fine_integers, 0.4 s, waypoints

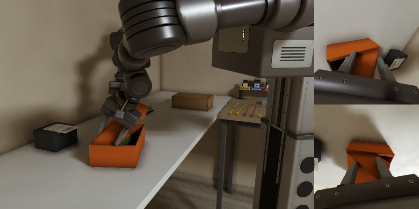R 486 -193 927, 5 22 -97, -99 -12 -7, 48. L 531 20 911, 42 -30 -86, 78 -37 51, 57. Base. Camera 494 782 1191, -15 -96 -23, -99 15 0
48573,-19324,92735,-22015,19435,1667,4782,53071,2026,91106,22370,13788,2786,5678,0,0,0

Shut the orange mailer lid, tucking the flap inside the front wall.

48114,-19055,98259,-21447,21405,1405,7481,53417,2304,90296,22434,13869,2865,5615,8,-1,-5
